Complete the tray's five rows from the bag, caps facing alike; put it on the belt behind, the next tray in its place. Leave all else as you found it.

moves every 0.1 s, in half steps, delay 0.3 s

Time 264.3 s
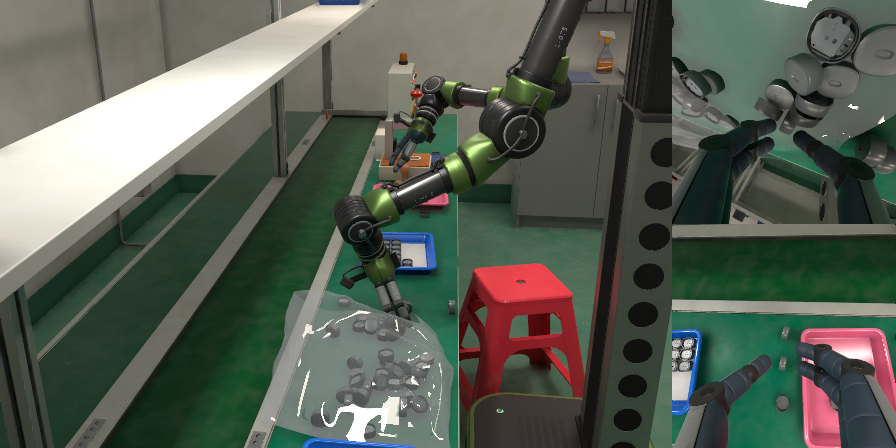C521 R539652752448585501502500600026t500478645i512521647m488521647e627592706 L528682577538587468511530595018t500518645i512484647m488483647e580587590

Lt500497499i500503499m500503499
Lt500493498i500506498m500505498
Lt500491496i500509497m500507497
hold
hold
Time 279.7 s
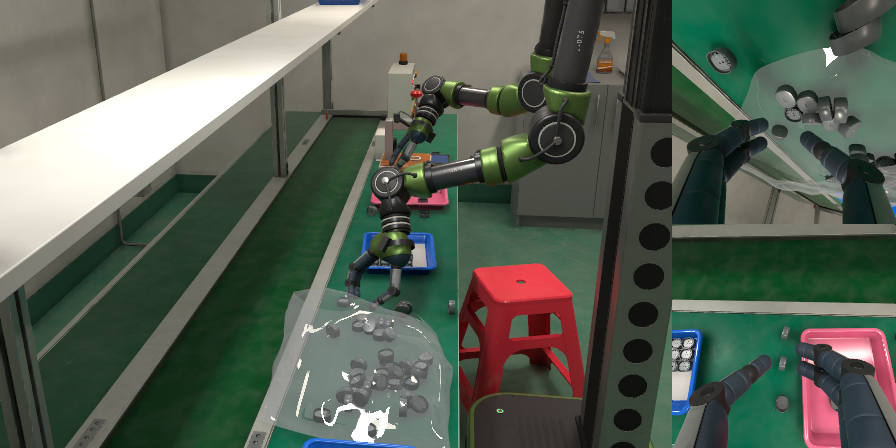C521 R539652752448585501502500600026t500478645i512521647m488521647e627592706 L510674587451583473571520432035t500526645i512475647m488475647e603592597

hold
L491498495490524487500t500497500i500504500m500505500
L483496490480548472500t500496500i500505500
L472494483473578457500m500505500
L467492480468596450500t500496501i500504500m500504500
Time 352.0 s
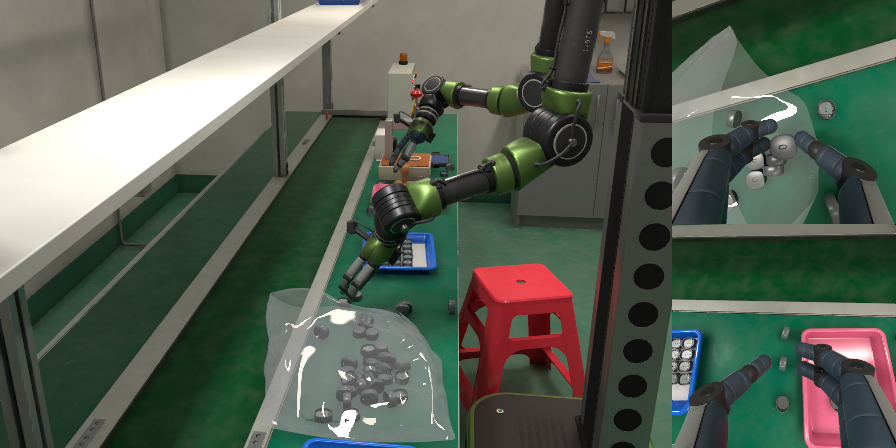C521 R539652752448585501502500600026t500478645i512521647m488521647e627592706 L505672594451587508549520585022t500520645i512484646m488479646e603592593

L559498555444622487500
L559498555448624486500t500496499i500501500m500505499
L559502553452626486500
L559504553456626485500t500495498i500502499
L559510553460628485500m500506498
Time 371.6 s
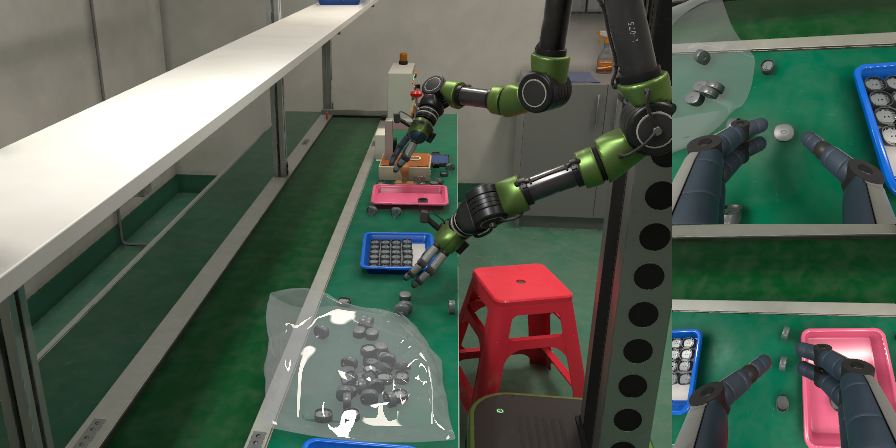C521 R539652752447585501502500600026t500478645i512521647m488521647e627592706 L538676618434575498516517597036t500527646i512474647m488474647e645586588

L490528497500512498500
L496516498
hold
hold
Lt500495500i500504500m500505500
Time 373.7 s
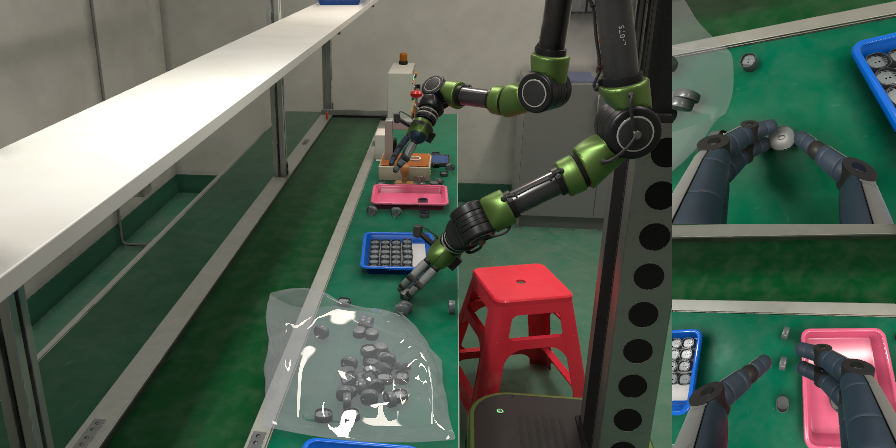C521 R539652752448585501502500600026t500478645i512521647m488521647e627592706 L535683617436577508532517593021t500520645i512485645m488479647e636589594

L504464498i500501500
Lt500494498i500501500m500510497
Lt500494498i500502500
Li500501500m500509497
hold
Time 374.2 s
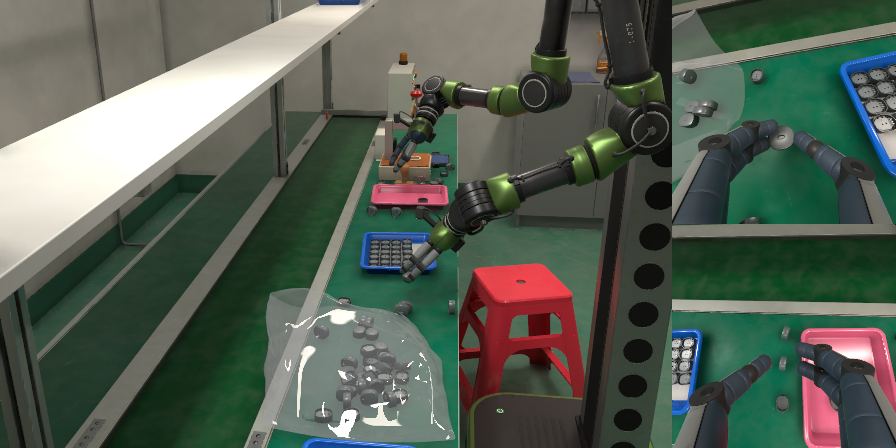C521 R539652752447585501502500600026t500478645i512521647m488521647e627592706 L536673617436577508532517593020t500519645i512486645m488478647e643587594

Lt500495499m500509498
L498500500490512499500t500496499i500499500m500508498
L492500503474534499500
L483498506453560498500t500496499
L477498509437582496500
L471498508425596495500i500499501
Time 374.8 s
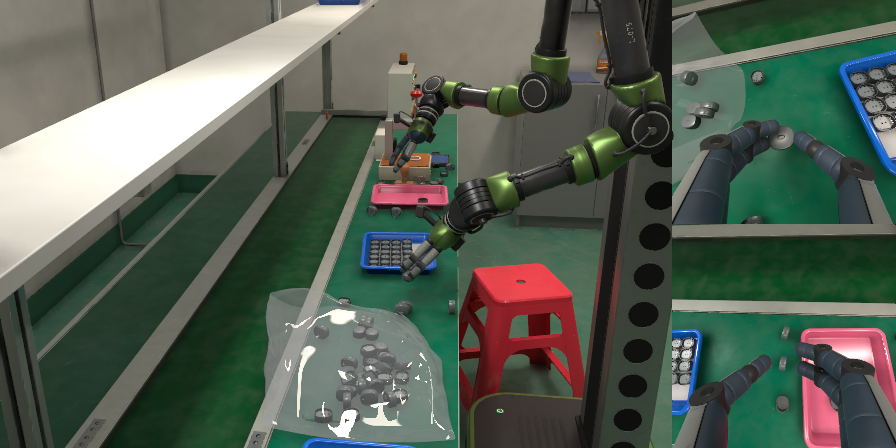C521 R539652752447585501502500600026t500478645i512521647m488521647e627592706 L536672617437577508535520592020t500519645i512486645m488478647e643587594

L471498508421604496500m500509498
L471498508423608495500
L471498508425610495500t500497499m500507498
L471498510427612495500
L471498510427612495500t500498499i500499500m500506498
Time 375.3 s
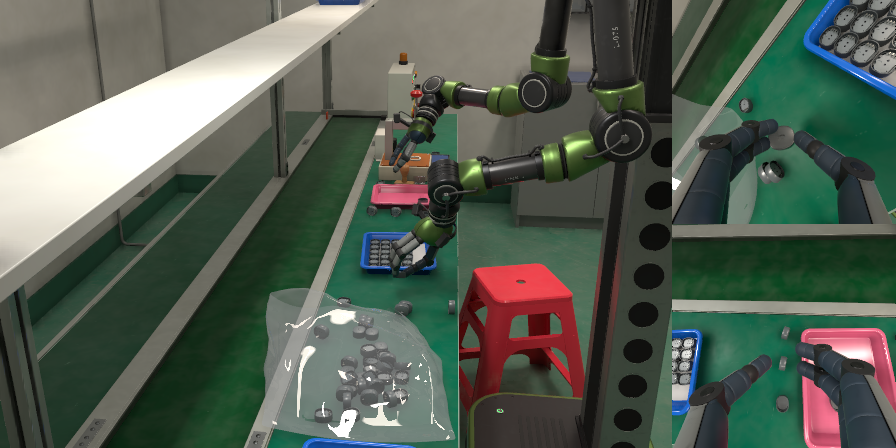C521 R539652752448585501502500600026t500478645i512521647m488521647e627592706 L531673619442581508576550541021t500519645i512485646m488479647e632590591

L471502510429614495500
L473504507431616494500
L473508507435618494500t500495499m500507498
L475510507437618494500i500501500
L475512509441620495500
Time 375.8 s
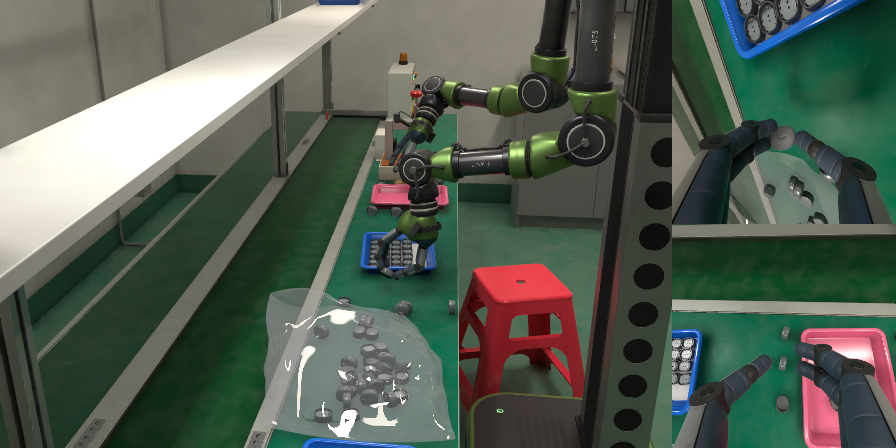C521 R539652752448585501502500600026t500478645i512521647m488521647e627592706 L526673621451587508574546451022t500521645i512484646m488479647e618592592

L477514509443620495500
L479518507449612496500
L484526504457596495500t500496499
L490532503469572498500i500499500m500506498
L498538502482544498500t500497499
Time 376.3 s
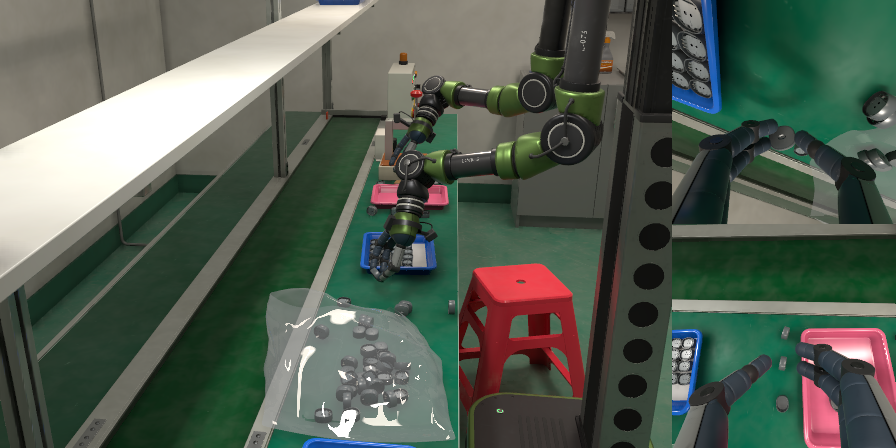C521 R539652752448585501502500600026t500478645i512521647m488521647e627592706 L520676623461592507509512401021t500520646i512485646m488479647e611592595

L502536502492522501500
L506528499
L508518499t500496499m500507498
L512508499t500495499i500501500
L516504498500500500500
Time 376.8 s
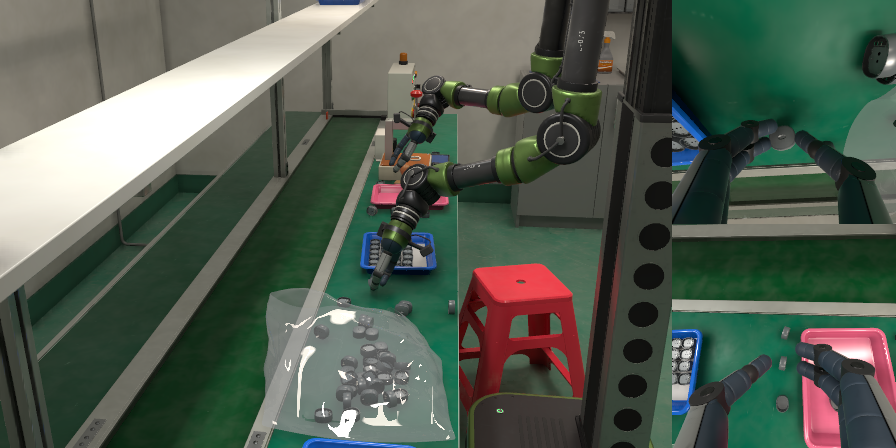C521 R539652752448585501502500600026t500478645i512521647m488521647e627592706 L519682624465593506469495405022t500520646i512484646m488479647e610592596

L518502498
L516502498t500498499m500504499
L512502499t500500499i500499500m500501500
Lt500502500i500498500m500498500
Lt500503500i500496500m500497500
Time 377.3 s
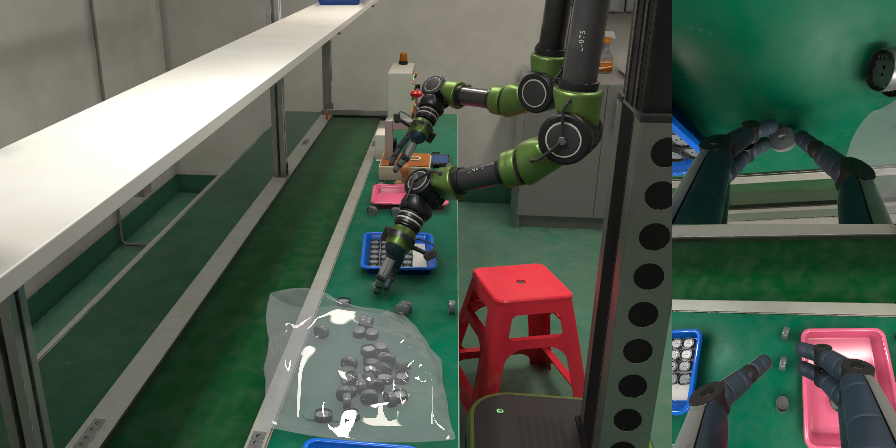C521 R539652752447585501502500600026t500478645i512521647m488521647e627592706 L521684624465593506468494405021t500520646i512485646m488479647e610592596

Lt500504500i500495500m500496500
Lt500508500i500490500m500492500
Lt500508500i500489501
hold
hold
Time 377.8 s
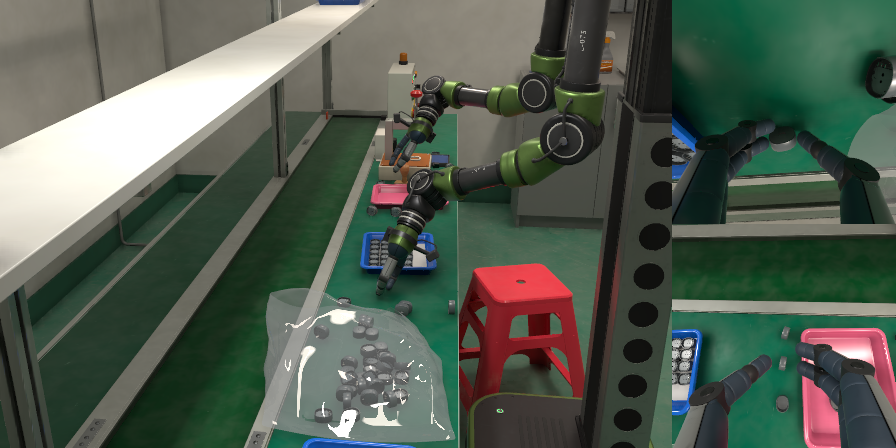C521 R539652752448585501502500600026t500478645i512521647m488521647e627592706 L522684623465593506468494405029t500524646i512481646m488476647e611592595

Li500497500
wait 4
L494496503
L489494505
L481494508
L479494513
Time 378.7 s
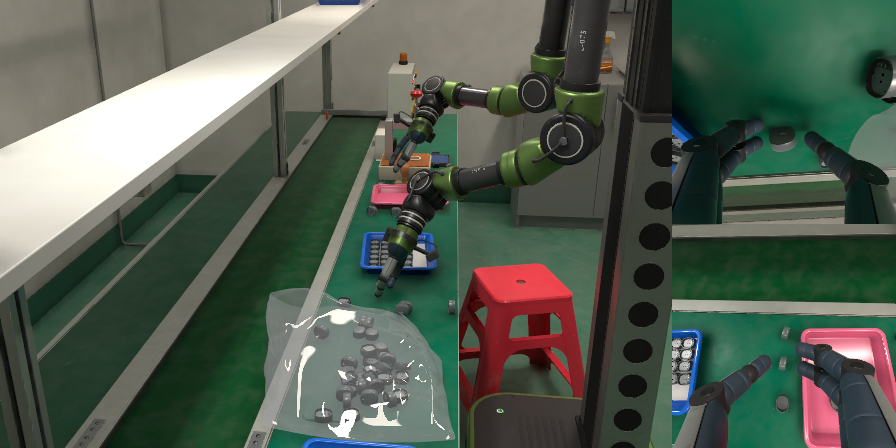C521 R539652752448585501502500600026t500478645i512521647m488521647e627592706 L522684623465593506468494405044t500531646i512470647m488470647e611592595

L477494527
L482496536
L496498535
L513498525
L528498511
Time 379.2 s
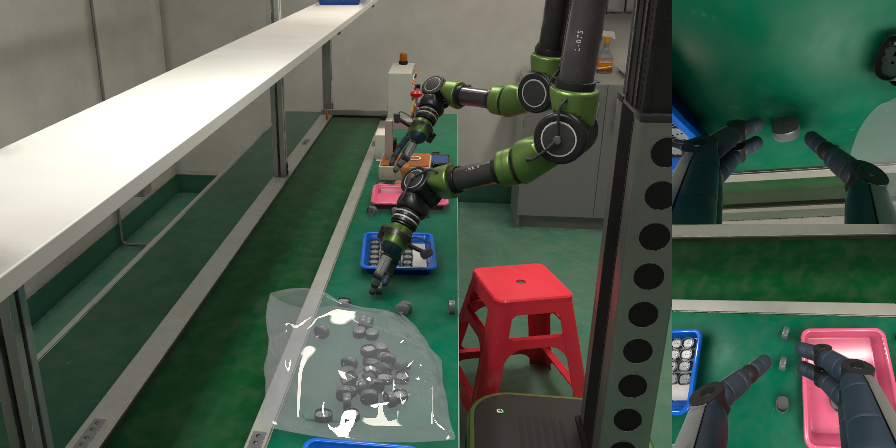C521 R539652752448585501502500600026t500478645i512521647m488521647e627592706 L518684626465593506468494405044t500531646i512470647m488470647e608592597

L532496502
L532496498
L530492498
L524482497502502500500
L519470494504504500500
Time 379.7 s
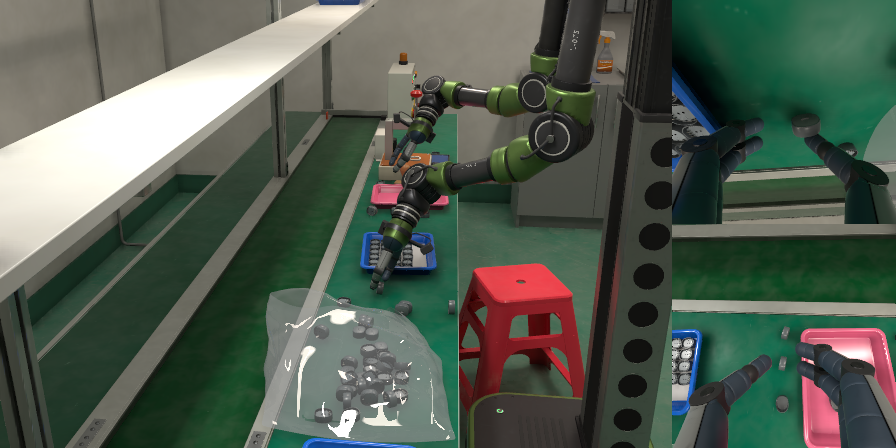C521 R539652752448585501502500600026t500478645i512521647m488521647e627592706 L520683631465593506468494405044t500531646i512470647m488470647e607592598

L516464484512514501500
L515462472523526503500t500496500i500503500m500504500
L513470458533540508500t500496499m500504499
L512478450542548511500t500497500i500503500
L511486454538544514500t500497499i500502499m500503499
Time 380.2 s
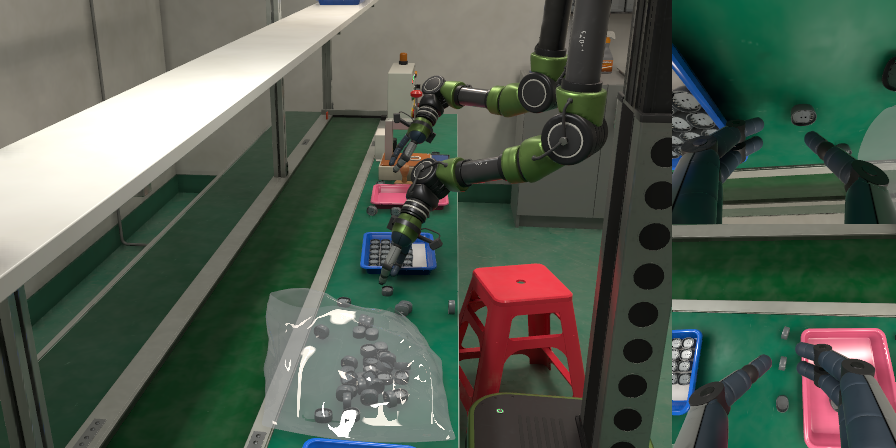C521 R539652752448585501502500600026t500478645i512521647m488521647e627592706 L525679630465593509466496406044t500531646i512470647m488470647e613592594

L506488465530534514500t500501500i500501500m500500501
L501492478518520512500t500500501m500500501
Lt500501500
hold
L502498498
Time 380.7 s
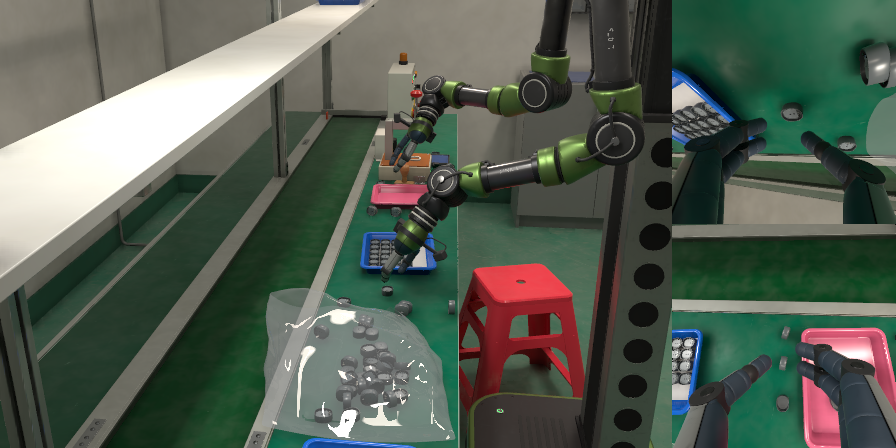C521 R539652752447585501502500600026t500478645i512521647m488521647e627592706 L527675622468586540441515420036t500527645i512474646m488474646e630590588

hold
hold
L495514507502512504500
L485530512505524507500
L483544512505524509500
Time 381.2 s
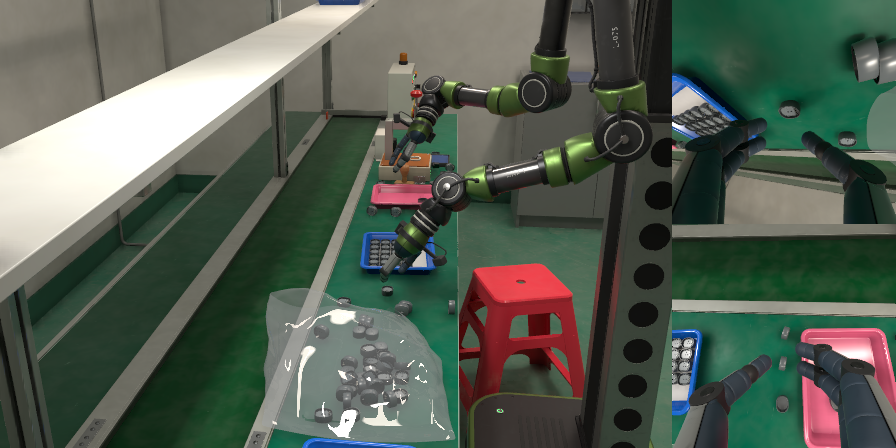C521 R539652752448585501502500600026t500478645i512521647m488521647e627592706 L527675621467583545438516424037t500528645i512473646m488473647e632590589

L487548508503518508500
L494542503
L500530500
L502516500
hold
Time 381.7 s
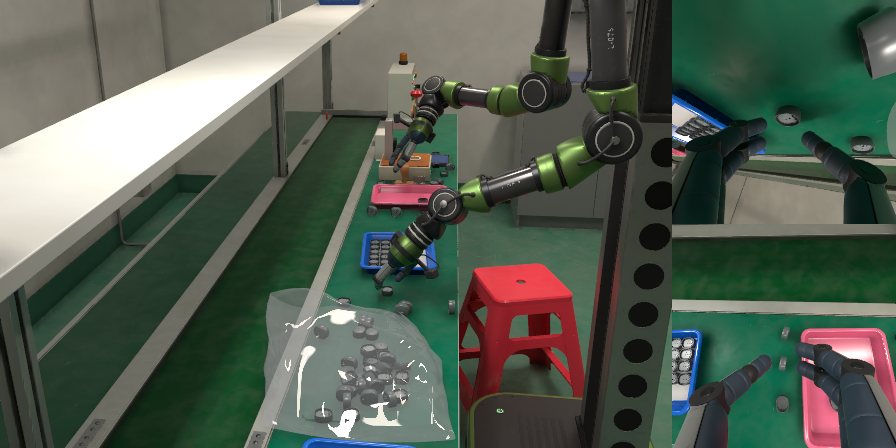C521 R539652752448585501502500600026t500478645i512521647m488521647e627592706 L524681623469581550428515432038t500528645i512473646m488473647e628591591

hold
Lt500497500i500504500m500505499
Lt500496500i500505500m500506499
hold
Lt500496500i500505500m500505500
Lt500496500i500504500
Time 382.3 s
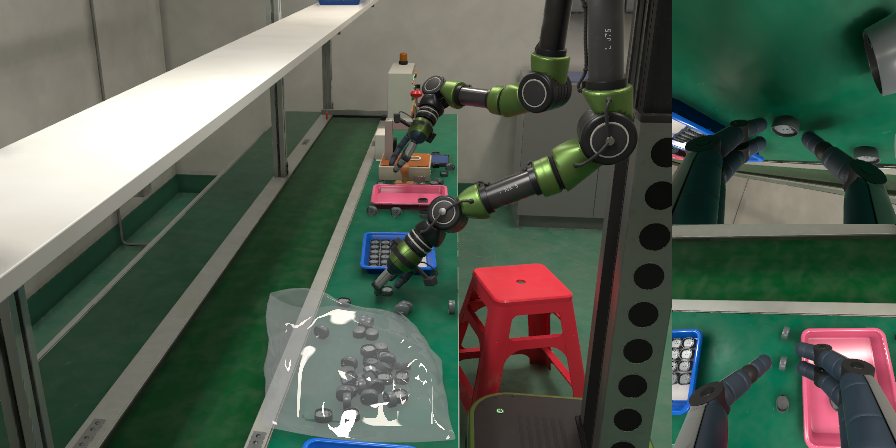C521 R539652752448585501502500600026t500478645i512521647m488521647e627592706 L524684623469581550428515433037t500528645i512474646m488474647e626591592

hold
Lt500499500i500501500
Lt500497499i500504499m500503499
Lt500494498i500506498m500505498
Lt500493498i500507498
Lt500493498i500508498m500505499
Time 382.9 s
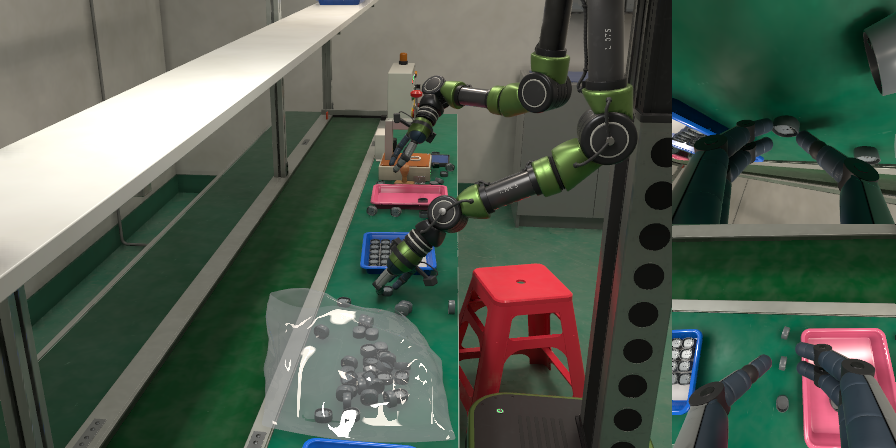C521 R539652752448585501502500600026t500478645i512521647m488521647e627592706 L524684623469581550428515433025t500522645i512480647m488481646e626591592

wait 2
Li500509498
hold
Lt500495499
Li500508497
L502492500t500496500i500507498m500499501
L502480500t500497499i500506498
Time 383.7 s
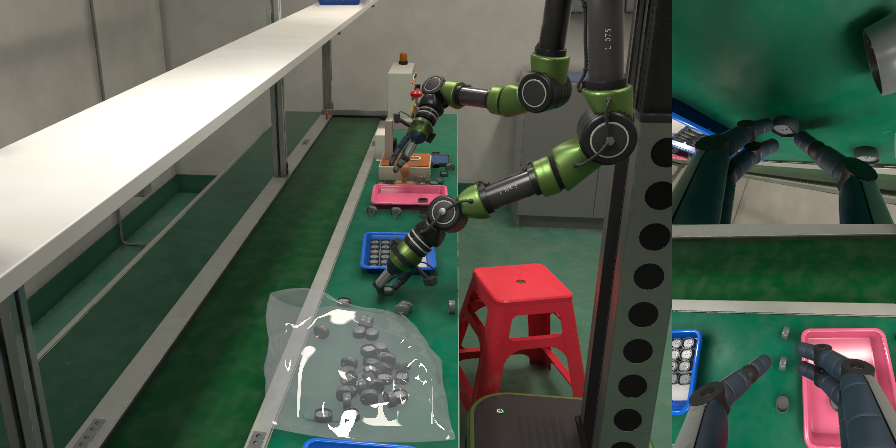C521 R539652752448585501502500600026t500478645i512521647m488521647e627592706 L524684623469581550428515433019t500520644i512480647m488488645e626591592

L504468503504490498500t500497499m500498500
L509460507507476493500t500498499i500505498m500498500
L516460516514452486500t500499500i500504499m500497501
L523464523521426475500t500498500i500505499m500498501
L526470531526404467500t500496499i500506498m500501500
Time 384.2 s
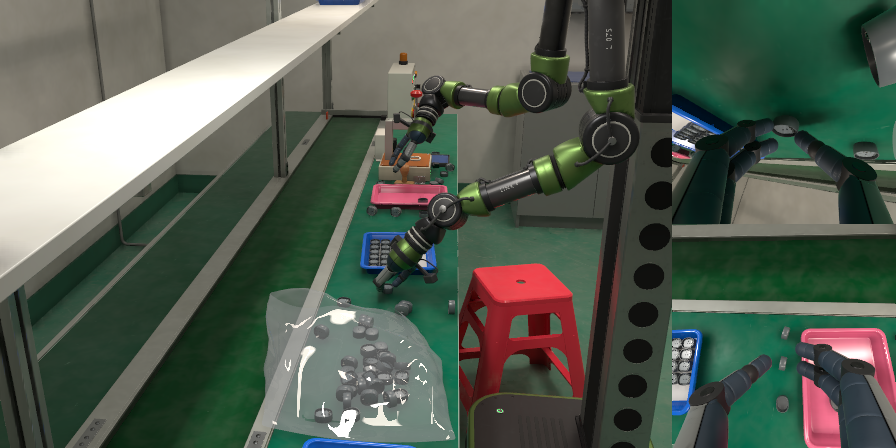C521 R539652752448585501502500600026t500478645i512521647m488521647e627592706 L524682624469581550428515432020t500520645i512480647m488487645e627591591

L529472537529392458500
L529472541529386454500
L531472541528382452500i500505499m500499500
L531476543526382452500t500497499m500499500
L533480542522380451500
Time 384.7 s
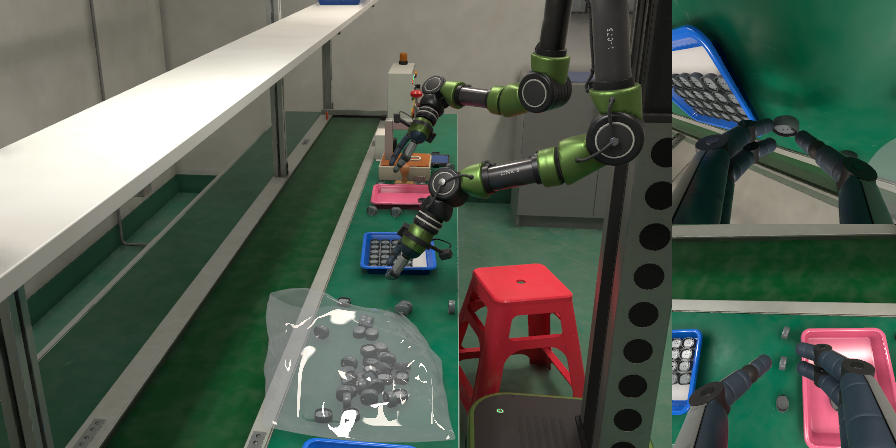C521 R539652752447585501502500600026t500478645i512521647m488521647e627592706 L528675628459580544473535410021t500521645i512481647m488486646e628591587

L534486544519380453500
L532490545513378454500
L532498546507376457500
L530504545501376460500
L530510545493374463500
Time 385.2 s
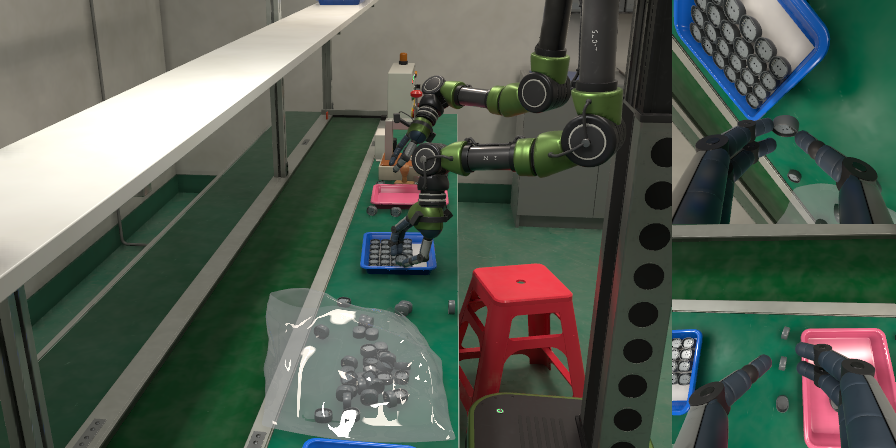C521 R539652752448585501502500600026t500478645i512521647m488521647e627592706 L534671636457588522556545431021t500521645i512480647m488485646e618592591

L527512543486374467500
L525514543477374473500
L525516541467376478500
L525516539458380483500
L525516537450386488500
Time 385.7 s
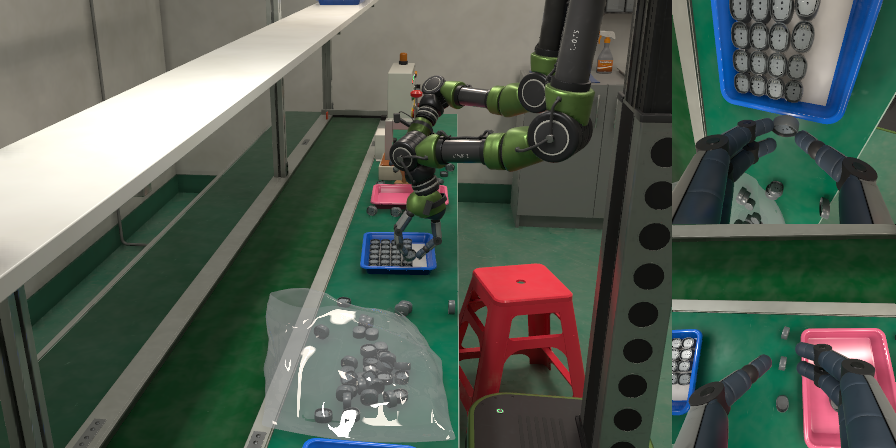C521 R539652752448585501502500600026t500478645i512521647m488521647e627592706 L540672644475596491597525502021t500521645i512480647m488485646e605592600

L522514534449402492500
L517512526455424493500
L512506517467448496500
L507502507
hold
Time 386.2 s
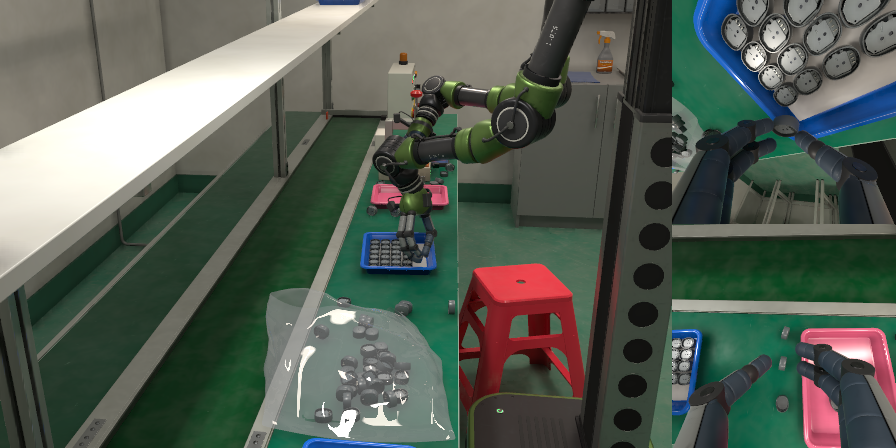C521 R539652752448585501502500600026t500478645i512521647m488521647e627592706 L545676651508589455570527566021t500521645i512480647m488485646e590588613

hold
hold
hold
hold
hold
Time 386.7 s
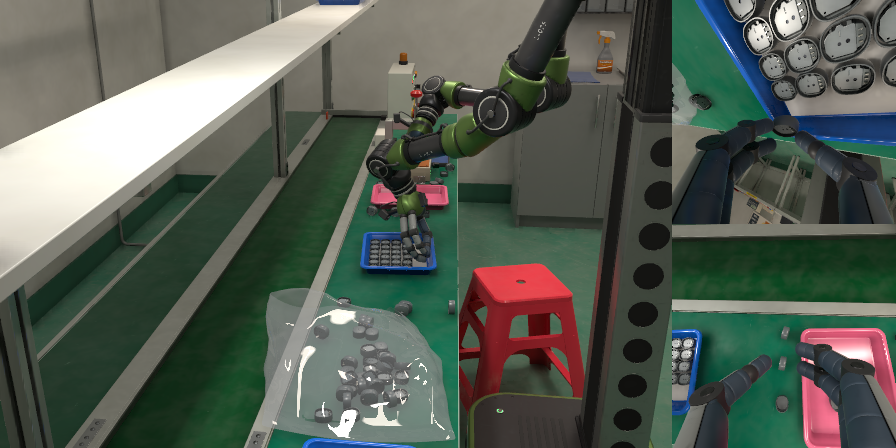C521 R539652752447585501502500600026t500478645i512521647m488521647e627592706 L547677653521581446554537576021t500521645i512480647m488485646e584585619

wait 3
L498508496507510491500
L495516495512520482500
L493524495516524480500
L496526497512520482500
L500522496509512491500
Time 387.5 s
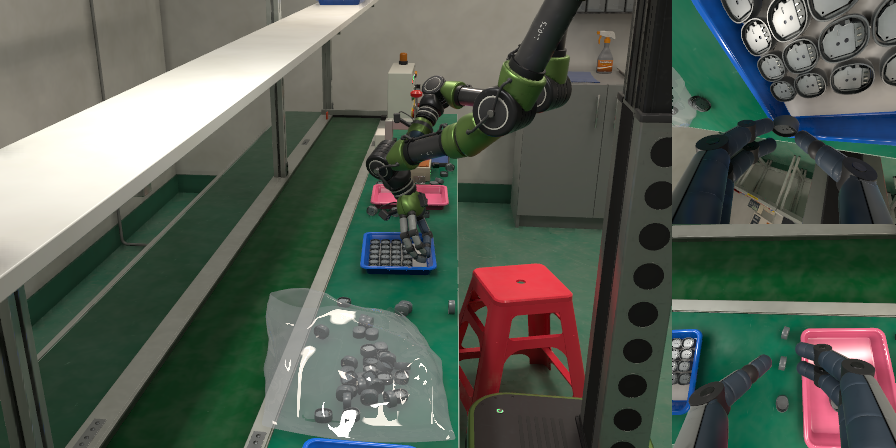C521 R539652752447585501502500600026t500478645i512521647m488521647e627592706 L547677653521582447557534575021t500521645i512480647m488485646e583584620

L502516498t500498500i500504499
Lt500499500i500502500
Lt500501500i500499500m500499500
L502500498500500500500t500502500i500498500m500497500
Lt500504500i500496500m500496500
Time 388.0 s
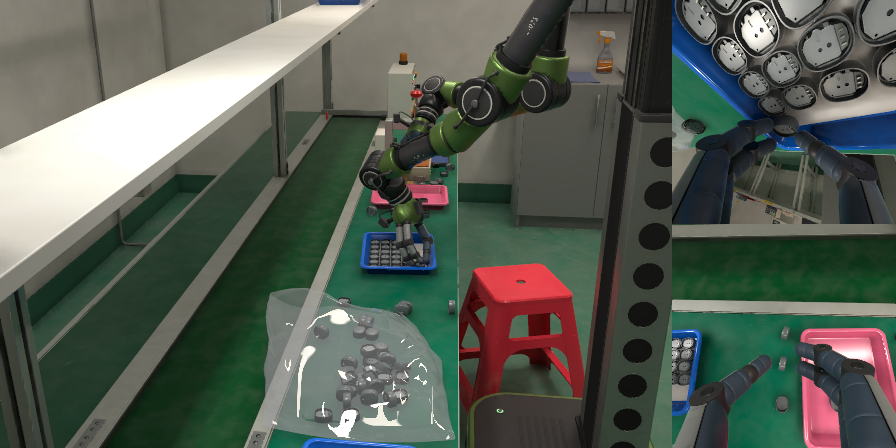C521 R539652752448585501502500600026t500478645i512521647m488521647e627592706 L546682653523583450567524570021t500521645i512480647m488485646e576580624

hold
Lt500501500m500495501
hold
Li500499499
Lm500498500
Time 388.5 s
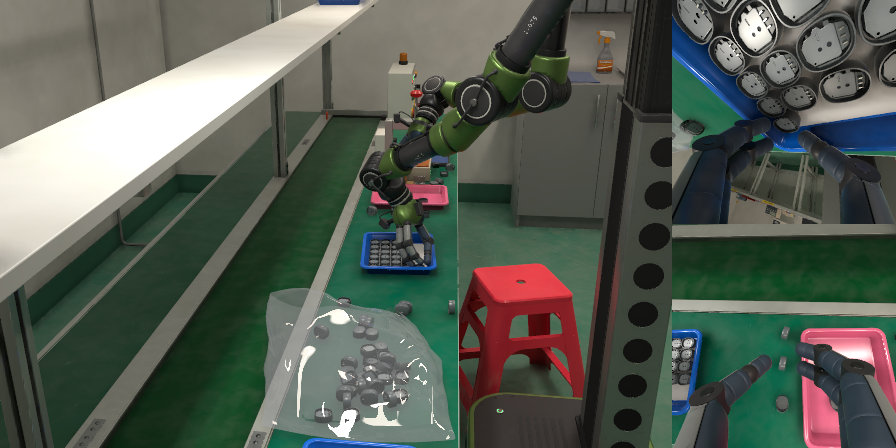C521 R539652752448585501502500600026t500478645i512521647m488521647e627592706 L546682653523583450567524570028t500524645i512477647m488481646e575580625

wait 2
Lt500501500m500499500
hold
Li500501500
L502492498
L502478498502502500500
L497466490504510503500t500503500i500497500m500497500
L493456479511524511500i500497500
L485454458521548520500m500497500
L476458434527574527500
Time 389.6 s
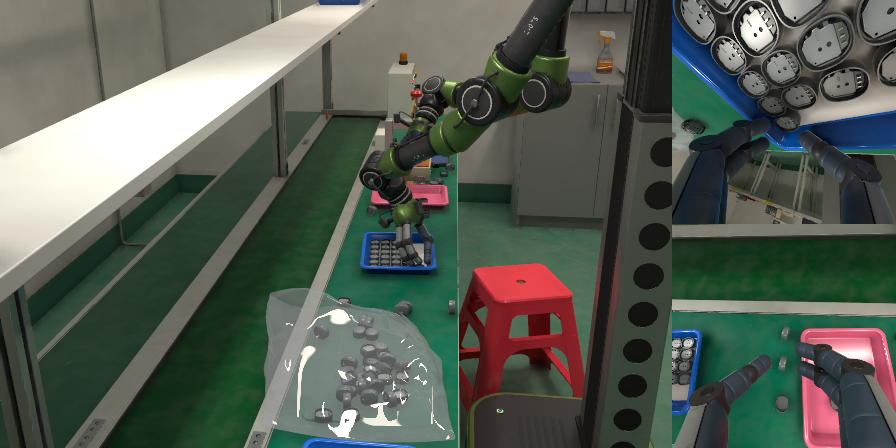C521 R539652752448585501502500600026t500478645i512521647m488521647e627592706 L546681653523583450567524570031t500525645i512477646m488477646e576580624

L465464414526598529500
L458472400518614530500
L451478393505622526500
L446486388493626523500
L442492384480626517500
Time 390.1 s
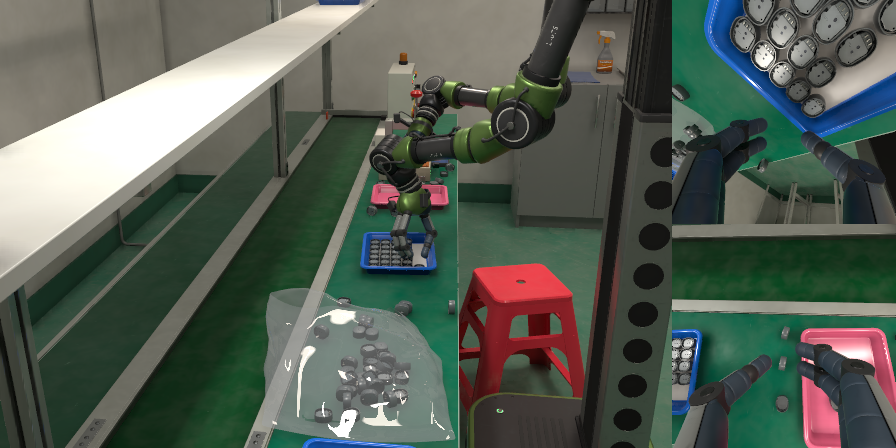C521 R539652752447585501502500600026t500478645i512521647m488521647e627592706 L541674645496591459585525547036t500527645i512474646m488474646e593589609

L439496380467626510500
L437498379458622499500
L437500377448620490500
L435500379445616480500
L437504381444614471500
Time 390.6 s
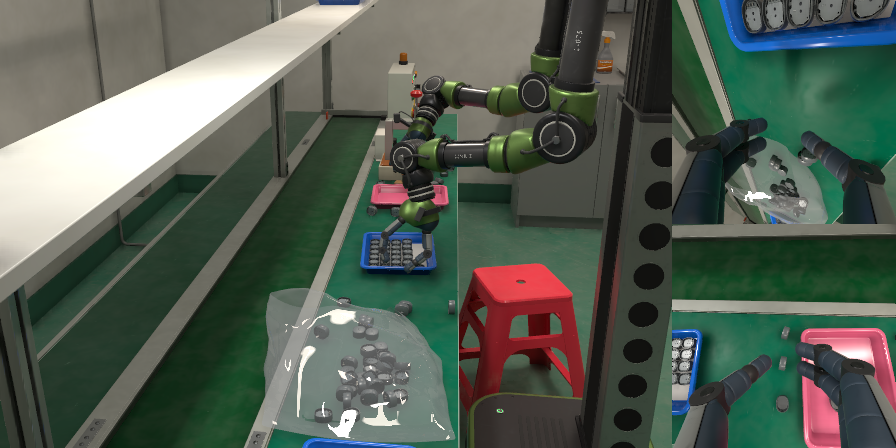C521 R539652752447585501502500600026t500478645i512521647m488521647e627592706 L529671623455587480587537468037t500527645i512474646m488474646e609592596

L438506387445610460500
L441510392448604452500
L448510408456590451500
L459508426466570456500
L474506451476546469500
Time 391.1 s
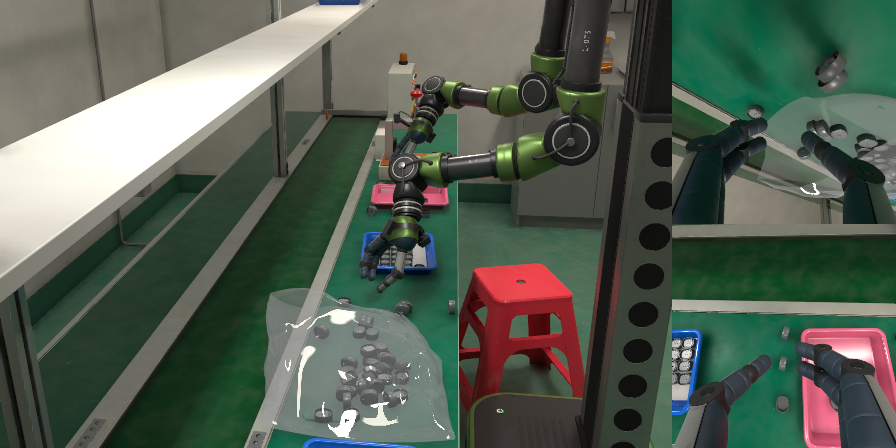C521 R539652752447585501502500600026t500478645i512521647m488521647e627592706 L515671601454588489537507407037t500527645i512474646m488474646e611592595

L486502471486526482500
hold
L500498496498504498500
hold
hold
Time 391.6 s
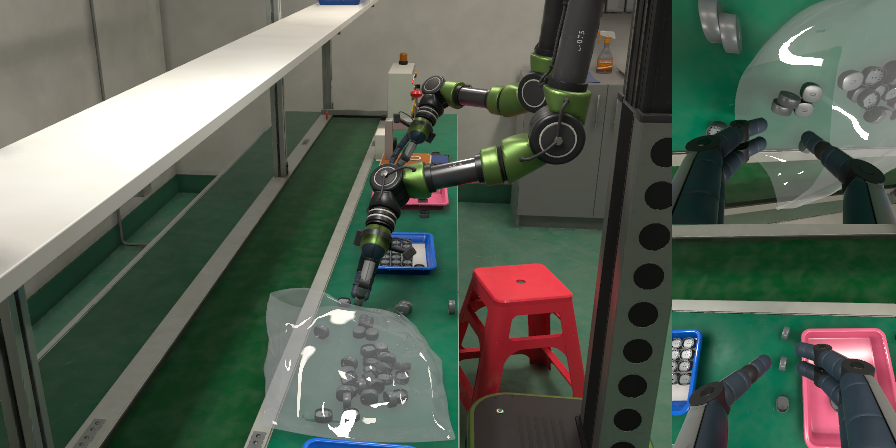C521 R539652752448585501502500600026t500478645i512521647m488521647e627592706 L508673587474595485490482402037t500527645i512474646m488474646e603592596

hold
hold
L502518500502496496500
L502536502503492490500
L502550502505490487500
L500554500505490487500
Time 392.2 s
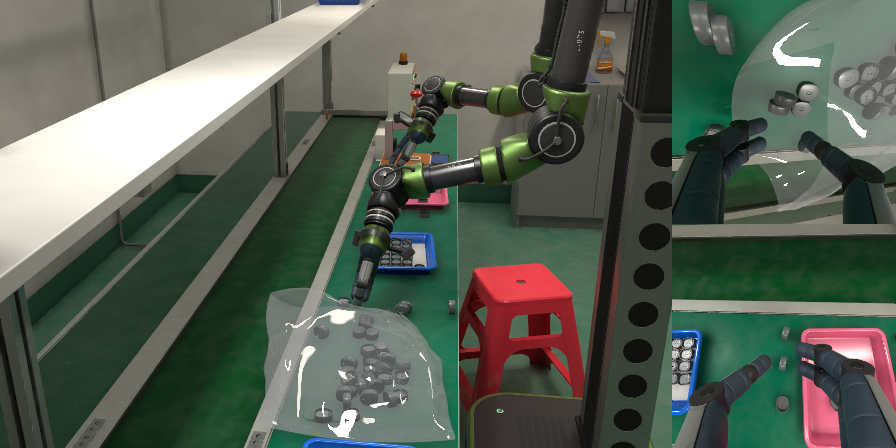C521 R539652752448585501502500600026t500478645i512521647m488521647e627592706 L507673587474595485488481403037t500527645i512474646m488474646e603592596

L500544500
L500532498
hold
L502508500500500498500
L502502500
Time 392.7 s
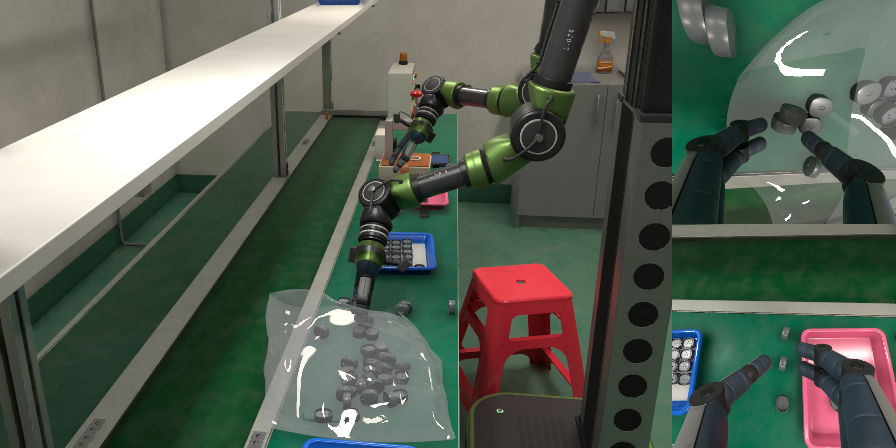C521 R539652752448585501502500600026t500478645i512521647m488521647e627592706 L507683587482597486492484402037t500527645i512474646m488474646e595591598

Lt500496500i500504500m500504500
Lt500495500i500505500m500505500
hold
Lt500495500i500505500m500505500
Lt500498500i500501500m500501500
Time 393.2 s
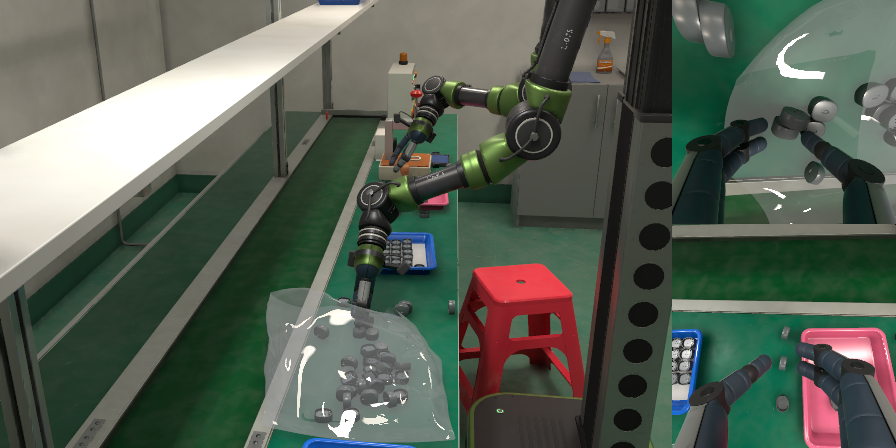C521 R539652752447585501502500600026t500478645i512521647m488521647e627592706 L507684587483597485492484402034t500526645i512475646m488475646e592590598

Lt500497499i500502499m500502499
Lt500493498i500505499m500505499
Lt500491497i500507498m500506498
hold
Li500507498m500503499
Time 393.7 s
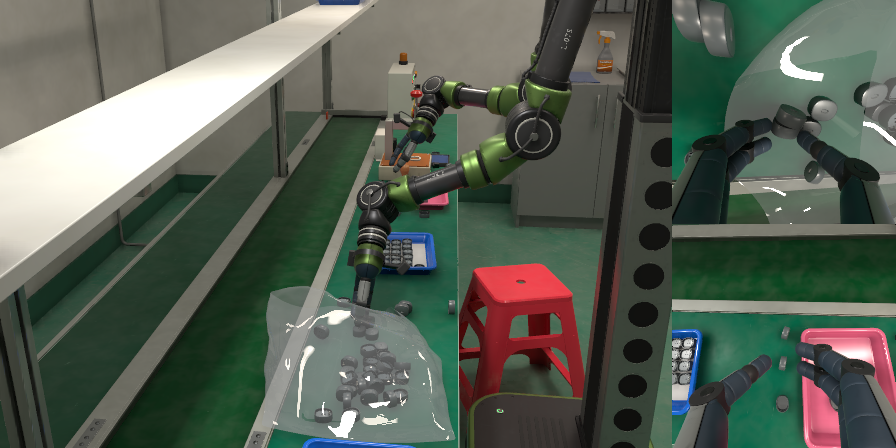C521 R539652752447585501502500600026t500478645i512521647m488521647e627592706 L507684587483597485492484402026t500522645i512479646m488480646e592590598

hold
hold
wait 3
L502488500
L504474500
L504452502
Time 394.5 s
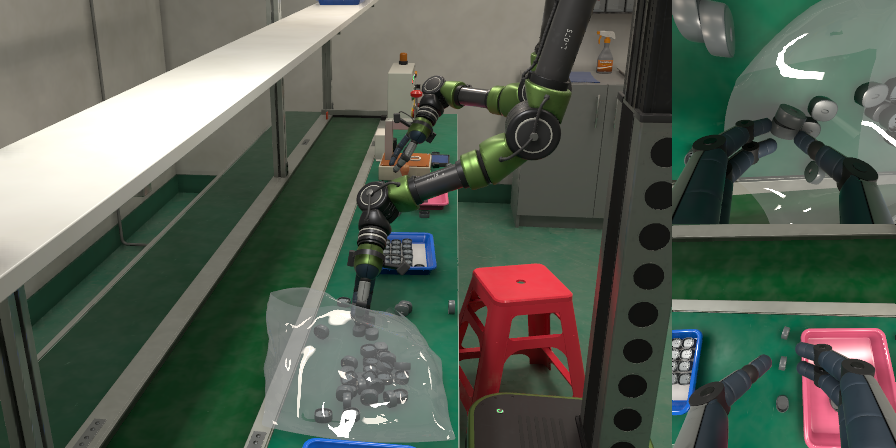C521 R539652752447585501502500600026t500478645i512521647m488521647e627592706 L507684587483597485492484402020t500519644i512479646m488486644e592590598

L504438502t500495499i500506498
L504436502t500498500i500504499m500498501
L502446500t500499500m500497501
L502464500
hold
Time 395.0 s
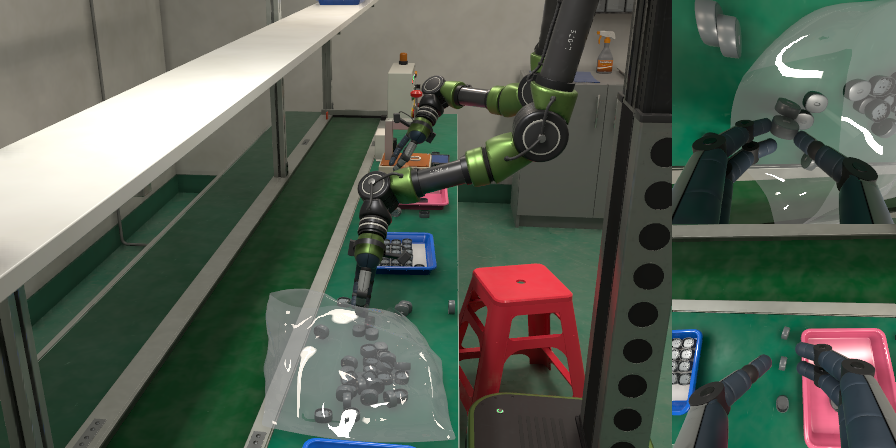C521 R539652752448585501502500600026t500478645i512521647m488521647e627592706 L508677587483597486492484402020t500519644i512479646m488486644e596591598

hold
hold
hold
hold
hold
hold
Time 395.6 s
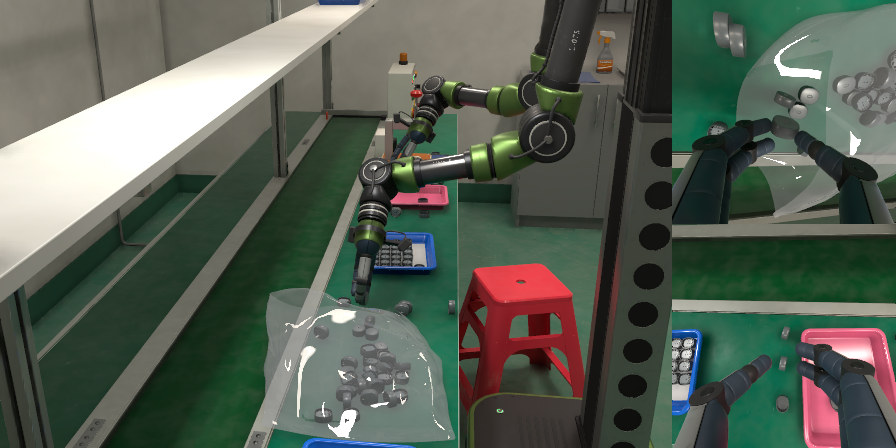C521 R539652752447585501502500600026t500478645i512521647m488521647e627592706 L508671587483597486492484402022t500520645i512479647m488483645e599591597

hold
L513502525507506511500
L527504553515512522500
L545506585520518534500
L553506606525522543500
L559508620526524549500t500497499m500501500
L559510624526526551500t500496499i500505499
L559516624526526551500t500495499i500506499m500502500
